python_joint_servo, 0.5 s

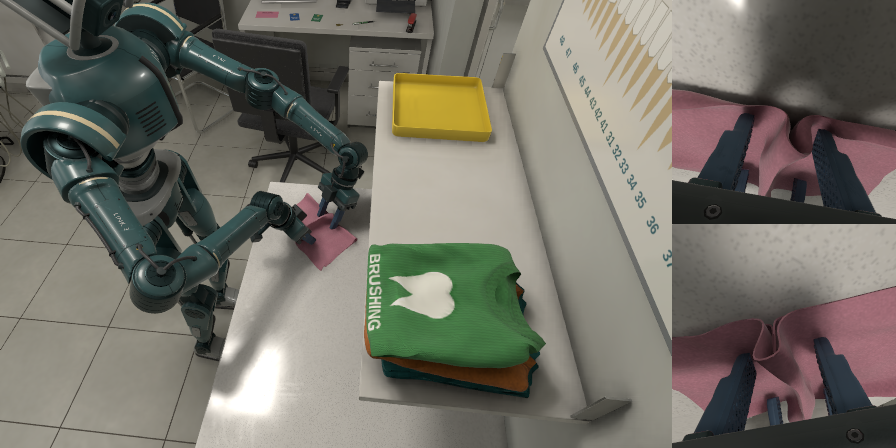R joints 64 47 -91 109 -125 53 27, 464 -119 927, 33 31 -89, -69 73 0, 47. L joints 74 -12 -98 21 -67 81 -107, 521 -62 927, -30 -27 -91, 68 -73 -1, 47. Torso joints 507. Base. Camera 597 -778 1813, -5 62 -78, 100 7 0
right.servo_j([1.123, 0.813, -1.582, 1.899, -2.186, 0.924, 0.464])
right.gripper.move(0.047)
left.servo_j([1.298, -0.215, -1.714, 0.372, -1.177, 1.410, -1.875])
left.gripper.move(0.047)
torso.move(0.507)
base.move(0.000, 0.000, 0.000)

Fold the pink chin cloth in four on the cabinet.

right.servo_j([1.120, 0.810, -1.585, 1.892, -2.184, 0.921, 0.461])
left.servo_j([1.296, -0.219, -1.717, 0.364, -1.180, 1.410, -1.876])
left.gripper.move(0.044)
